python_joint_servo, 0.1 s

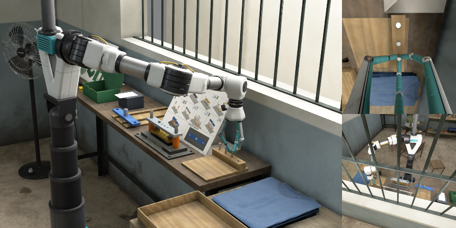R joints 69 69 -84 90 82 -76 60, 537 -521 75, 0 0 -100, 78 -63 0, 8, tips 0 -11 198, 9 5 199, -8 5 199. Torso joints 477. Base. Camera -883 -1799 916, 60 72 -34, 77 -64 1
arm.servo_j([1.201, 1.207, -1.466, 1.573, 1.432, -1.325, 1.052])
arm.gripper.move(0.008)
arm.move_thumb(0.000, -0.011, 0.198)
arm.move_index(0.009, 0.005, 0.199)
arm.move_middle(-0.008, 0.005, 0.199)
torso.move(0.477)
base.move(0.000, 0.000, 0.000)

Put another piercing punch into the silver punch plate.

arm.servo_j([1.211, 1.213, -1.459, 1.580, 1.437, -1.342, 1.052])
arm.gripper.move(0.000)
arm.move_thumb(0.000, -0.001, 0.195)
arm.move_index(-0.004, -0.003, 0.193)
arm.move_middle(0.005, -0.003, 0.193)
